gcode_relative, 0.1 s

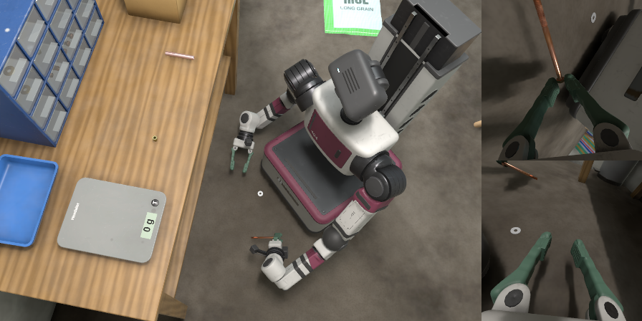R 294 -215 72, 67 62 -40, 68 -74 -1, 36. L 335 122 85, -52 -42 -74, -33 -70 63, 11. Camera 683 283 1722, -23 -29 -93, -83 56 3

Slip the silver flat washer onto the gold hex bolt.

T1 G91 G1 X0.2 Y1.6 Z-0.2 A-0.4 B-0.1 C1.2 S36.0
T2 G91 G1 X0.0 Y0.0 Z0.0 A0.0 B0.0 C0.0 S0.4
